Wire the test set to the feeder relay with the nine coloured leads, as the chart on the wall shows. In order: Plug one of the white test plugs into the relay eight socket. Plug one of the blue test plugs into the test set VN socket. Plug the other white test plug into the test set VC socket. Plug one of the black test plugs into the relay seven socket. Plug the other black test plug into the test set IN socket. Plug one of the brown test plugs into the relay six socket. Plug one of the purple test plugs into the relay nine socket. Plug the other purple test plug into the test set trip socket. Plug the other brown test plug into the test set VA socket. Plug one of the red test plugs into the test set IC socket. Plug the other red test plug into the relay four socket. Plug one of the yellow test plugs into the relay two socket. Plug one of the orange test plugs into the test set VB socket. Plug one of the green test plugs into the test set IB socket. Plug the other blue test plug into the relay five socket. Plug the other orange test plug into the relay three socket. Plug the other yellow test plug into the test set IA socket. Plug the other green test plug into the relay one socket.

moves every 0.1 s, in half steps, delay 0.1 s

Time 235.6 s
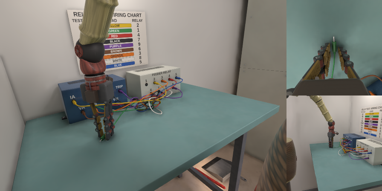C518 R460571372500600500403500525021e515421330

hold
hold
hold
hold
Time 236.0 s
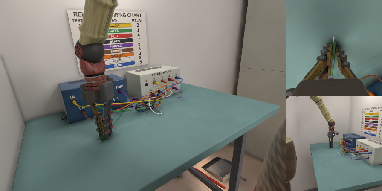C518 R460571372500600500403500525011e515421330

hold
R504472499
R506442502500506500500
R510404511501524502500
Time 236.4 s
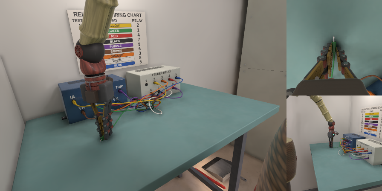C518 R460570372501600500403501525011e516420330

R520388520500546500500
R527392532500564500500
R534410544499574498500
R542430554498578499500
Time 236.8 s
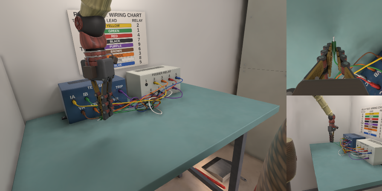C518 R463550375499600501413499550011e524408326

R549442564498578499500
R555456568501578498500
R558466573501578498500
R560478573501578498500
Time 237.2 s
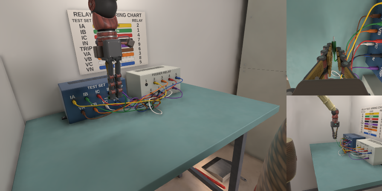C518 R472539387500600500451500587011e532403329

R561484578500578500500
R561490578501578498500
R559496577501578498500
R559502577501578498500
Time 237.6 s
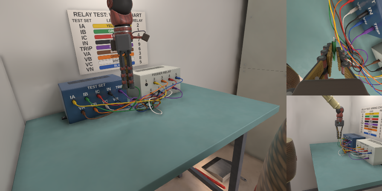C518 R484536403500600499503501600011e538404336

R559508577502578499500
R556510579502578499500
R556514579502576499500
R556522587500570500500
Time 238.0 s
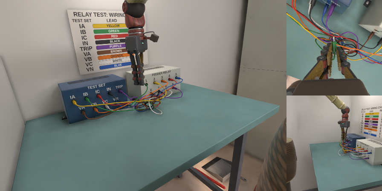C518 R495538418501600499554500584011e541408344

R557532591500562500500
R545538582500540500500
R529536563502518501500
R511524536504504499500
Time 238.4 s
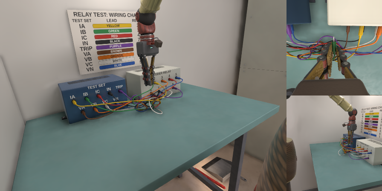C518 R506544435500600498584501555011e545417356

R502512515
hold
R499498496500500500500
hold
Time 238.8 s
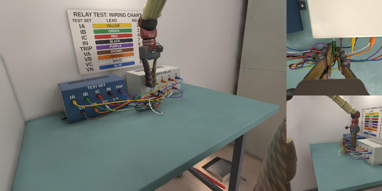C518 R507548441501600499585500553011e545421360

hold
hold
hold
R501496498
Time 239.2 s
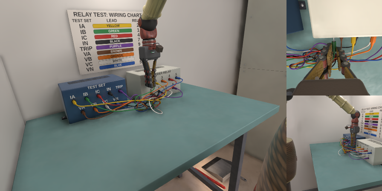C518 R507548441500600499585500553011e545421360

R499496498
hold
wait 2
R500496500
R499496504
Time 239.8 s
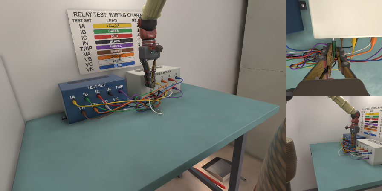C518 R507548441501600499585500553011e545421360

R496496507
R496496509
R494496509502500501500
R494496509
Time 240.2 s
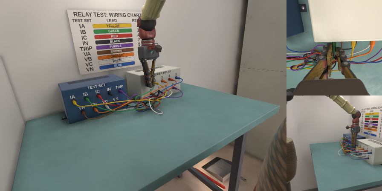C518 R506548442501600498585500553011e544422361

R491494512504500501500
R490492516
R490492516505498503500
R490490516
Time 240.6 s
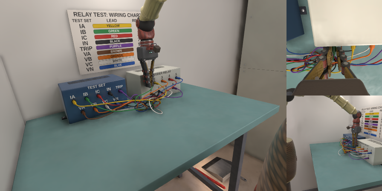C518 R505548444501600499585500553010e543424362

R489490518507500504500
R487490519507500504500
R489488518
R493488513
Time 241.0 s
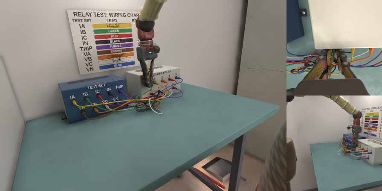C518 R504549445500600500585500553011e543426363

R497490505501500502500
R501492498500500500500
R503494495498500499500
R504494493
hold
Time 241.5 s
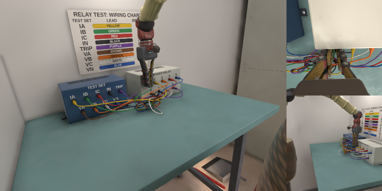C518 R504549445501600499585500553010e543425363

hold
hold
R502494494
hold
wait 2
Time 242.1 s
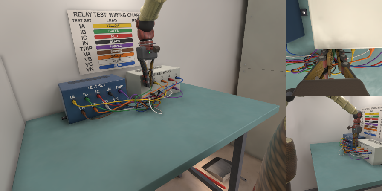C518 R504549445500600499585500553010e543425362

R503494495500500500511
hold
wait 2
R501496496
hold
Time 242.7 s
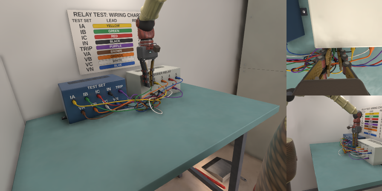C518 R504548445500600499585500553019e544424362

R501498498
R503488495
R507470489
R511450482
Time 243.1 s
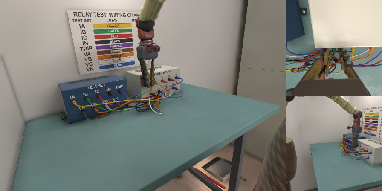C518 R504548445500600499585500553022e544424362

R515430473500500500512
R523416460
R529408450500500500528
R538408440
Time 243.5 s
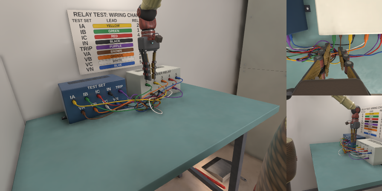C518 R507536440500600499585500553022e547415356

R542414432498500499540
R543426429499500498540
R540442434499500498540
R533458444498500499538
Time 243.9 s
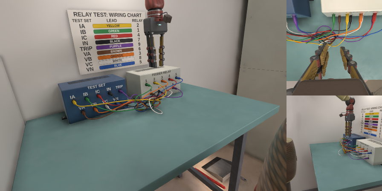C518 R515519428500600500585500553038e554400342

R525472459498500499534
R515484475
R507492487
R503496495
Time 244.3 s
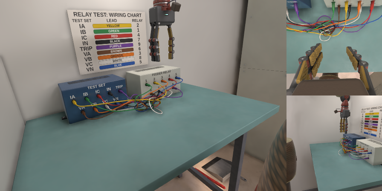C518 R520513419500600500585500553073e558393334

hold
hold
hold
R518496511502500501460
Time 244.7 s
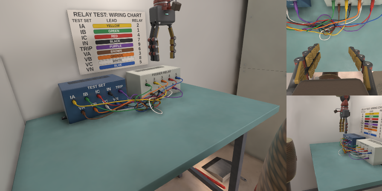C518 R520513419501600499585500553080e558393334

R537502526505500503460
R560516547514500510460
R576530559523502516500
R581542562532502521500
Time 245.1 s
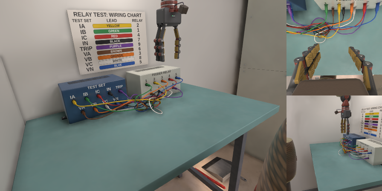C518 R528516425497600505585500553079e561393335

R575552561536502522460
R570562555536500522460
R565564554536500522460
R560564548534502519466
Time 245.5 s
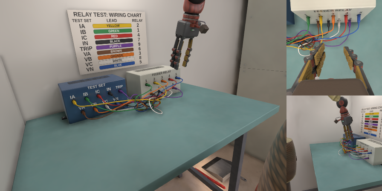C518 R543527437482595527585501553048e570395336

R553562543533502517500
R547560535528502513500
R539562526522502510500
R526552519515500506500
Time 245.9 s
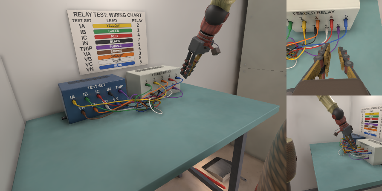C518 R553540446472585544586501552019e577405339

R513538507507500504500
R501532502
R498546499
R496558501
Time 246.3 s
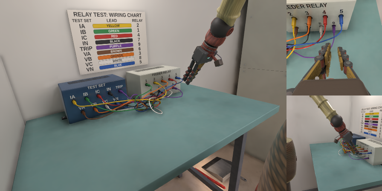C518 R556549448470583548586501552019e580416339

R495562503
R494550507
R491538510
R485520519
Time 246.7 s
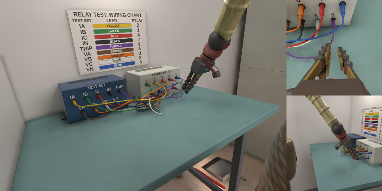C518 R555561449471583548586501552019e579425343

R478508529
R474500539
R473496542
R475494539
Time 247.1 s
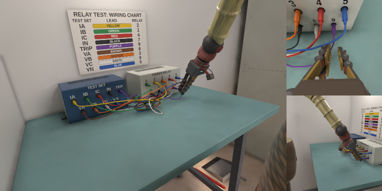C518 R551563456471583548586500552019e577430349

R477494533
R483494527
R487494517
R494496509
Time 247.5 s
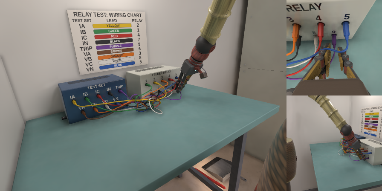C518 R547563463471583548586500552019e575431354

hold
hold
hold
hold
R497498503
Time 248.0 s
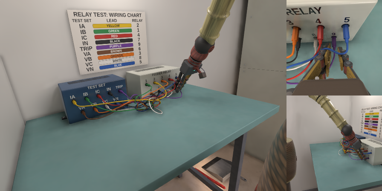C518 R546563464470582548586500552019e574431355

R494500507
R491502510
R491502510
R492500508
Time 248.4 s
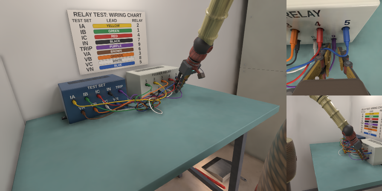C518 R545564466470582548586500552019e574432357

R495500503
hold
hold
hold
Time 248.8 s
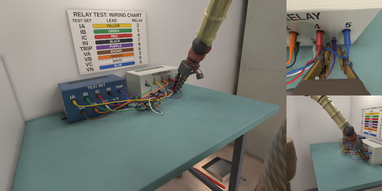C518 R544565467471582548586500552019e573433358

R501496498501500498491
R501496498501500498491
R499496498500500500491
hold
hold
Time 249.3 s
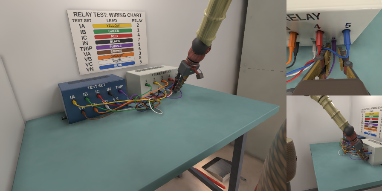C518 R544564467471582549586500552018e573433358

R501496498500500500493
R501496498500500500494
R501496498500500500494
R499496496500500500494
hold
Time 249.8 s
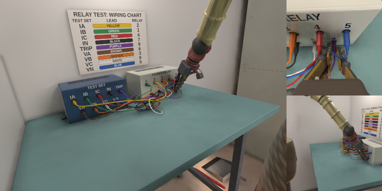C518 R544564467471582548586500552012e573433358

hold
R501496498
hold
hold
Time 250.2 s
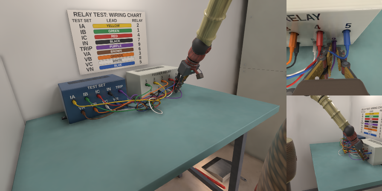C518 R544564467470582548586500552011e573433358

R498494499
R497492503502502499500
R497490505
R496490509
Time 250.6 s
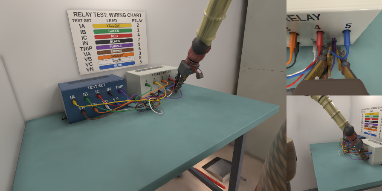C518 R544564467471583548586500551011e573433358

hold
R496490509
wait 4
R494492507
R495492505
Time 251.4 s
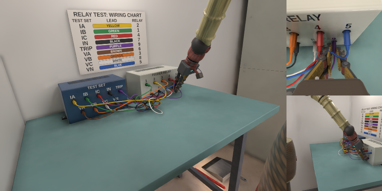C518 R544564467471583548586500551011e573433359

R497494503
R498494501
R498496501
R498496501500500500500
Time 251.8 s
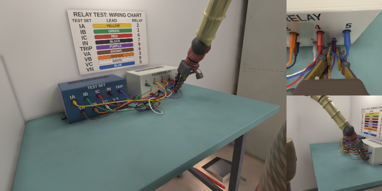C518 R544564467471583549586500551011e573433358

hold
hold
hold
R498496499502500501510
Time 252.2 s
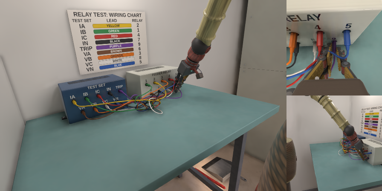C518 R544564467471583548586500551011e573433358

R501494498502500501508
R505490487
R513486474
R516488471
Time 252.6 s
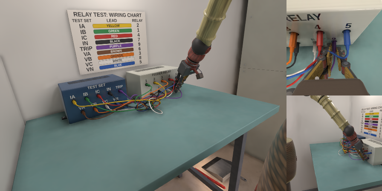C518 R544564467471582549586500552013e573433357

R513494474
R512498476
R516500469
R523498460
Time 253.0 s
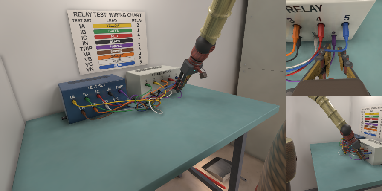C518 R547563462471582549586500551019e575431353

R526496455
R527494451
R527494453
R522486462
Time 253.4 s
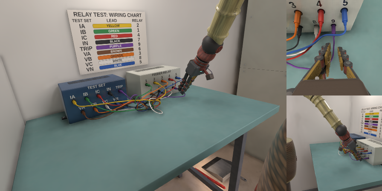C518 R552563454471582549586500551019e577430346

R515476473
R509458482
R505444487
R504432491
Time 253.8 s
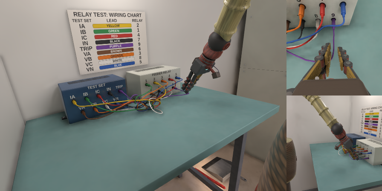C518 R555559448471582549586500551019e579426341

R503434490
R502454494
hold
hold
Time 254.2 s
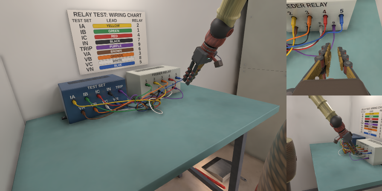C518 R556547447471582549586499551019e580417337

R499498498
hold
hold
R503482490495500497512
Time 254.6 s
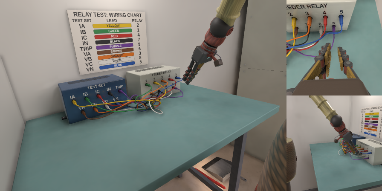C518 R556547448471582549586500551019e579417337

R508466486487500493525
R512446478480500489500
R514440471475500485537
R516432469473500483500
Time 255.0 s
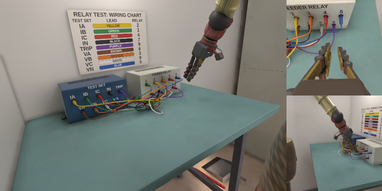C518 R557542445474587543586500552019e579408340

R519432468472500482540
R521430466472500482540
R521432468472500482540
R517442473475500483538
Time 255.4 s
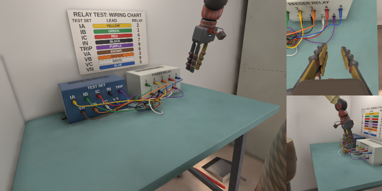C518 R560529440484595526586500552042e578397339

R511454480481502487500
R507474487
hold
R502496494498500499500
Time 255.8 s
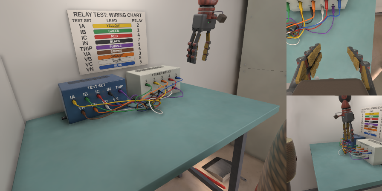C518 R562520436492599514586500551078e577394338

hold
hold
hold
hold
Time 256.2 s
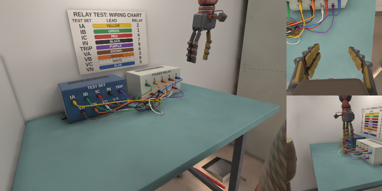C518 R563520436492599513586500551080e577394338

hold
hold
hold
hold
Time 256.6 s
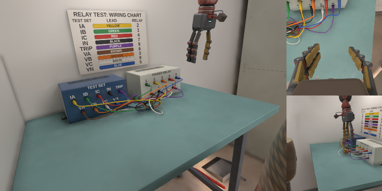C518 R563520436492599513586500551080e577394338

hold
hold
hold
hold
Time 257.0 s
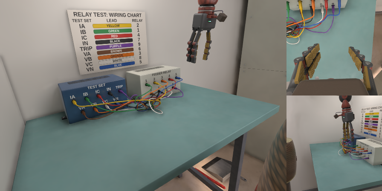C518 R563520436492599513586500551080e577394338

done
